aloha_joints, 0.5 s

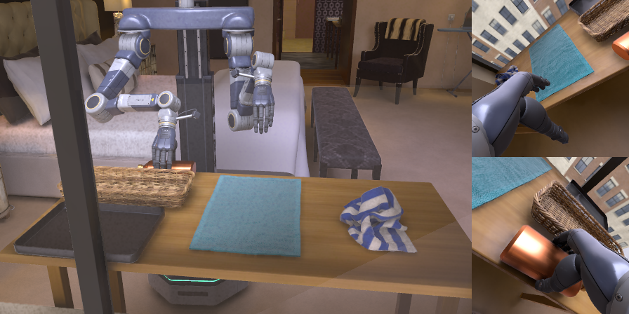R joints 24 45 -91 99 10 -84 73, 458 -14 33, 0 0 -100, 100 -1 0, 76, tips 16 3 125, 21 95 126, 4 95 125, -13 95 122, -28 93 108. L joints 18 12 13 134 17 -112 -20, 363 293 163, 0 0 -100, -100 0 0, 96, tips 15 12 123, 21 -106 124, 4 -106 125, -13 -107 122, -28 -104 102. Torso joints 569. Base. Camera 1848 302 617, -93 -6 -36, -6 100 -1
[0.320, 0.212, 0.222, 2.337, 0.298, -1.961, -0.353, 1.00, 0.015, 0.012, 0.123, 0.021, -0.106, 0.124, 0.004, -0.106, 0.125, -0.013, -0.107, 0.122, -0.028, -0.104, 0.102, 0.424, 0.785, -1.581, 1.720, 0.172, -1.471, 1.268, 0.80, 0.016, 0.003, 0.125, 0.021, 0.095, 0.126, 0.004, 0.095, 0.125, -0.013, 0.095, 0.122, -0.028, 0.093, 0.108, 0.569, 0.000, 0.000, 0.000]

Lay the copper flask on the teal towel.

[0.321, 0.206, 0.223, 2.339, 0.300, -1.957, -0.355, 1.00, 0.015, 0.012, 0.123, 0.021, -0.106, 0.124, 0.004, -0.106, 0.125, -0.013, -0.107, 0.122, -0.028, -0.104, 0.102, 0.383, 0.865, -1.489, 1.806, 0.261, -1.596, 1.247, 0.64, 0.016, 0.026, 0.124, 0.020, 0.084, 0.127, 0.004, 0.087, 0.125, -0.013, 0.090, 0.122, -0.027, 0.093, 0.108, 0.570, 0.000, 0.000, 0.000]
